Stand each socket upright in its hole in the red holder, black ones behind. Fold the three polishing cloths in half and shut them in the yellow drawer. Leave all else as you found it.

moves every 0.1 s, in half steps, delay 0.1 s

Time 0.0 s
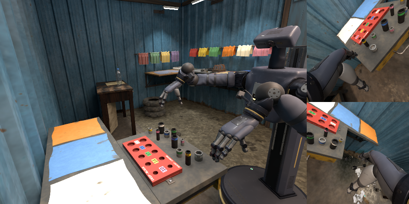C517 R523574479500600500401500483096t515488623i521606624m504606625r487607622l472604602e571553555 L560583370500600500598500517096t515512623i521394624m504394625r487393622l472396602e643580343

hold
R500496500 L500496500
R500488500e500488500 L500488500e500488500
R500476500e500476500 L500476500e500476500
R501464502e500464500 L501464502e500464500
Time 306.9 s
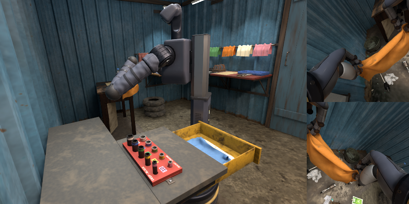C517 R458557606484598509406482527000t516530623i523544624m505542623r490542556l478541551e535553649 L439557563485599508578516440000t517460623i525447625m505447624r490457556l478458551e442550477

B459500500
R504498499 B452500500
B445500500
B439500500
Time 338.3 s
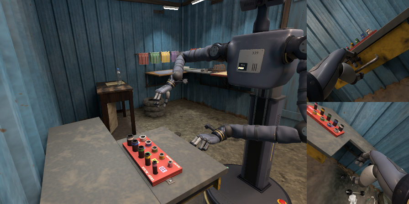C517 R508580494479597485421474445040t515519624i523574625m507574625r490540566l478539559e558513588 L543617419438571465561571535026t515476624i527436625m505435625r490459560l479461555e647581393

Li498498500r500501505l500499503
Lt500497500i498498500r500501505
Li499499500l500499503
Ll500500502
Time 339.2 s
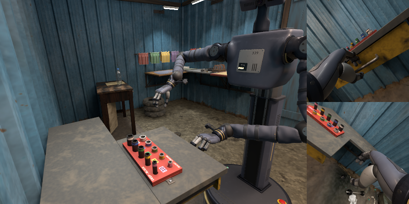C517 R508580494479597485421474445062t515509624i524586626m507586625r490540566l478539559e558513588 L544617419439571465561571536026t515474624i524433625m506433625r490460566l479461560e648581392

L521476512e508498493
L523476511t500504500i500496500m500495500
L523476511t500513500i500487500m500487500
L525476506t500521500i500480500m500479500
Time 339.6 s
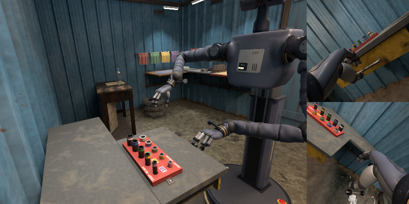C517 R508580494479597485421474445077t515500624i524593625m507593625r490540566l478539559e558513588 L548612421439571465561571535027t515474624i524432625m506432625r490460566l479461560e650581391

L534478501501500497500t500522500i500478500m500479500
L542480494503502495500i500486500
L547480490504502492500m500493500
L551480489504502492500
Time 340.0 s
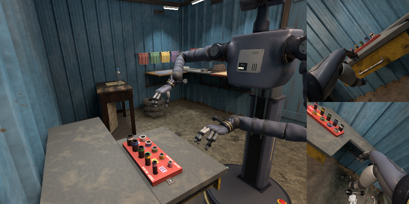C517 R508580494479597485421474445077t515500624i524593625m507593625r490540566l478539559e558513588 L555607422440572466563569536074t515497625i524408625m506409625r490460566l479461560e656580388

L551480489504502492500e536484469
L551480487504502492500e535482467
L551480487504502492500e537482471
L553482488504502492500e539482472
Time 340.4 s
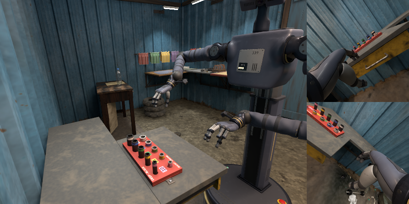C517 R508580494479597485421474445077t515500624i524593625m507593625r490540566l478539559e558513588 L566603420444577469567564537078t515500624i524407625m506407625r490460566l479461560e664577382

L551482489504502492500
L549482488503502495500
L543482490503502495500
L535486492503502495500
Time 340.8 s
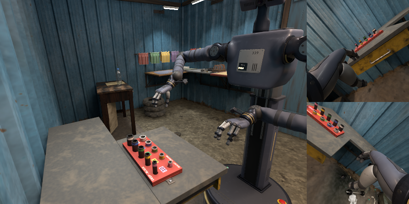C517 R508580494479597485421474445077t515500624i524593625m507593625r490540566l478539559e558513588 L577599417447580472571560537078t515500624i524407625m506407625r490460566l479461560e672573377

L525490494
L515496495501500497500
L506498498
hold
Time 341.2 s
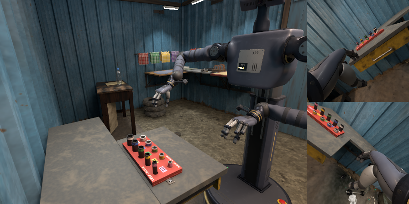C517 R508580494479597485421474445077t515500624i524593625m507593625r490540566l478539559e558513588 L583597416449582474573557537078t515500624i524407625m506407625r490460566l479461560e677570374

hold
hold
hold
hold
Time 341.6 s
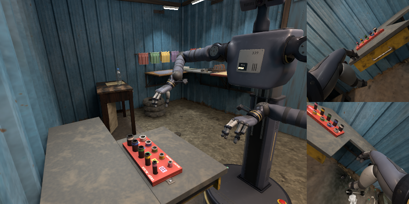C517 R508580494479597485421474445077t515500624i524593625m507593625r490540566l478539559e558513588 L583597416449582474573557537078t515500624i524407625m506407625r490460566l479461560e677570374

hold
hold
hold
hold
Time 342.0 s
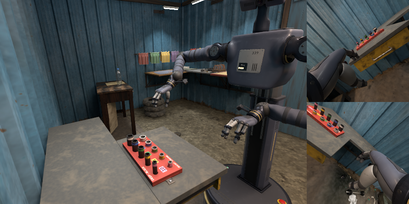C517 R508580494479597485421474445077t515500624i524593625m507593625r490540566l478539559e558513588 L583597416449582474573557537078t515500624i524407625m506407625r490460566l479461560e677570374

done
